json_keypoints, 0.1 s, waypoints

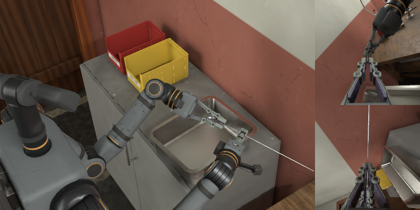R 638 -78 265, 80 54 -25, -35 9 -93, 0. L 601 -10 285, 48 -84 -26, -71 -20 -67, 6. Camera -61 -872 1382, 34 65 -68, 85 -52 -8
{"right": {"points": [541.4, -142.7, 294.9, 641.4, -79.0, 273.9, 634.4, -77.3, 255.3]}, "left": {"points": [543.7, 90.5, 316.0, 592.1, -12.7, 276.3, 610.6, -7.5, 293.8]}}

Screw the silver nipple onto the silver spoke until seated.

{"right": {"points": [541.8, -143.1, 294.9, 641.6, -79.1, 273.7, 634.6, -77.5, 255.1]}, "left": {"points": [543.8, 91.3, 316.0, 599.4, -6.7, 272.6, 603.1, -12.3, 297.9]}}
